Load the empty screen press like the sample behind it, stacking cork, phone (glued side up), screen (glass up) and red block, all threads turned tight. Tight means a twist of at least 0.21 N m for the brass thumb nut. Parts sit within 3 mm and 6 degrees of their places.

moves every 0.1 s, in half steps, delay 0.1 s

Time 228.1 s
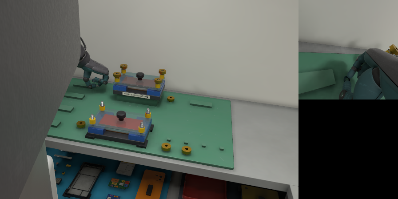C528 R452630511501600501584498554000t518536604i519558604m507532576r492529569l484530560e432574468

R501498496
R502488473500506500500
R507476446500514500500
R510464414500522500500m500501499r500500497l501500500
R512458391500528500500
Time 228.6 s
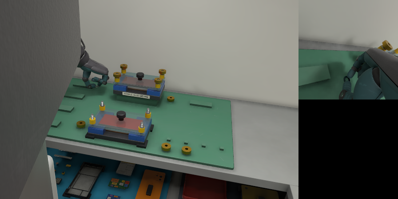C528 R453628505501600501587498550000t518536604i519558604m507532574r492529568l483531559e431572463

R511456380498532499500
R512456376498532499500
R512462376497532500500
R513468374497534500500
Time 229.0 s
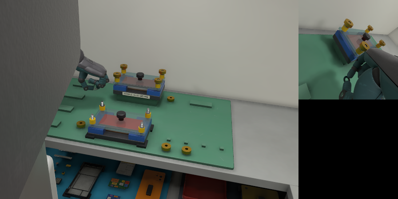C528 R455619481502600501595498530000t518536604i519558604m507533573r492529567l483531558e431563444

R513476374497534500500
R513484374498532499500
R512490384498530499500
R511492398497528500500
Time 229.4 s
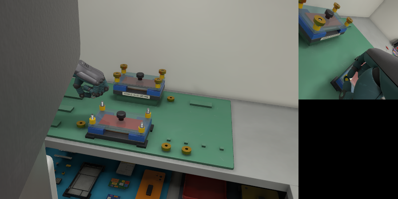C528 R458613454502600501600498507000t518536604i519558604m507533573r492529567l483531558e431558424

R509496418497522500500
R508500436497518500500
R505504460499512502500
R504508477499506502500
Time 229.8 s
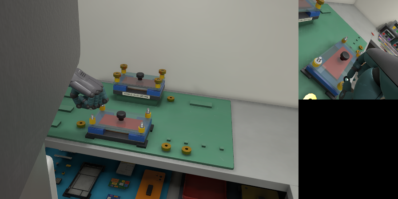C528 R460612435502600500599498490000t518536604i519558604m507533573r492529567l483531558e432556410

hold
R501504498
hold
hold
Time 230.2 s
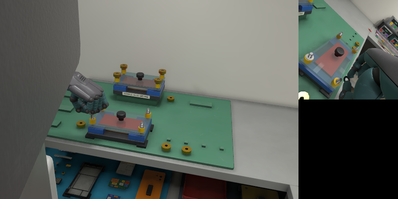C528 R460613432502600500599498487000t518536604i519558604m507533573r492529567l483531558e433557408

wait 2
R500502503
R501502508
R501504511
R501506511
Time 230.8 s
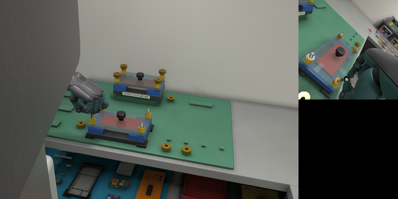C528 R460613433502600500599498488000t518536604i519558604m507533573r492529567l483531558e433557409

R501506508
R500506506
R502506504
R502506501
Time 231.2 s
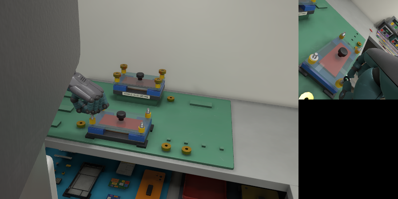C528 R460615434502600500599498488000t518536604i519558604m507533573r492529567l483531558e433558410

R502506501
R502506501
hold
hold
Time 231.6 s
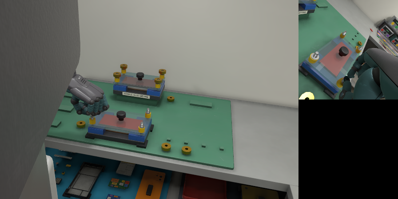C528 R460616434502600500599498488000t518536604i519558604m507533573r492529567l483531558e433559410

hold
R500502503t500502499i501498499r500500499
Rt500499500i500501500r500500501l500500501
Rr499500500l499500500
R500500500r500500499l501500500
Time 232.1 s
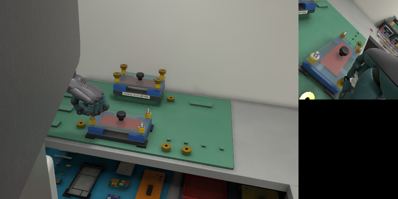C528 R460616435502600500599498488000t518535604i519559604m507533573r492529567l483531559e433559411

Rt500497500i499504501m500501505r500500503l500500502
R502498501t500494500i499507501m500502508r500500505l500501508
R502488501t500492501i499508501m500502506r500500505l499501506
R502478501t500495500i499505500r500501503l500500503
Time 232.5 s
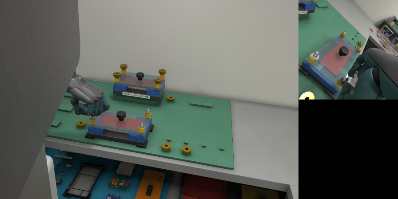C528 R460616434502600500599498488003t518531604i518564605m507534579r492529571l483531563e433559410

R502484501m499501506r500501503l500500505
R502494501m499501506r500501503
Rr499501503
Rm500501502r499501502l500501502
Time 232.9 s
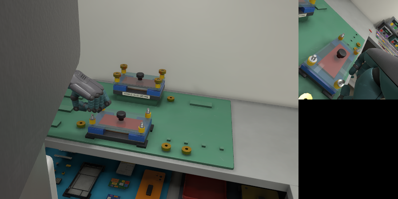C528 R460613434502600500599498488009t518527604i518568605m506536585r492530576l482531568e433557410

Rr499501502l500501502
Rr500501501l500501502
R500502503m500500501
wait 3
Rt500500501i500501502
Rt500495506i498509509
Rt502482514i497522514
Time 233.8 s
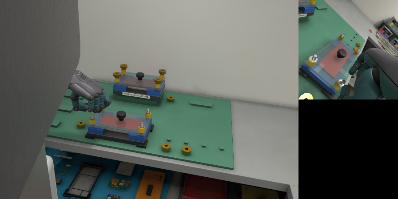C528 R460613435502600500599498488010t518527605i518569607m506536587r491532578l482532570e433557410

Rt499472516i498528511
Rt498472510i500523504
Rt497480504i501512500
Ri500507499
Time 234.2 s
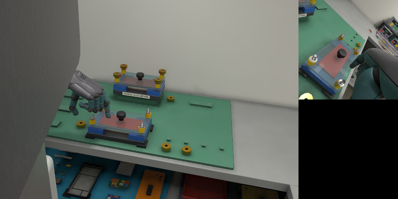C528 R460613435502600500599498488055t517497622i515599619m506536587r491532578l482532570e433557410

Rt499495500i500503499
Rt499498500
R510496501t499504500i500498501
R528486501t499508500i500494502
